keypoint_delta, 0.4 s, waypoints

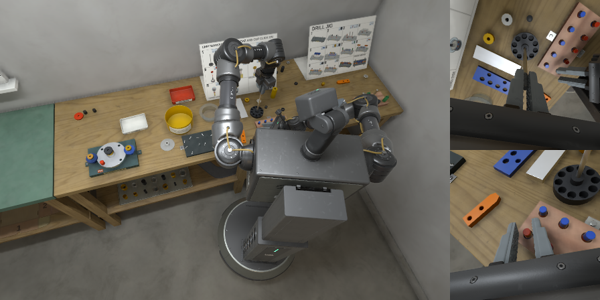R 263 1195 797, -67 65 36, 48 0 88, 21. L 239 1047 926, 0 100 0, 52 0 -85, 7. Base. Camera 1244, 4 88 48, 100 -4 0

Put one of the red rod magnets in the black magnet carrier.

R499509499501499503501499502 L500499499497501507504501496 B500500500
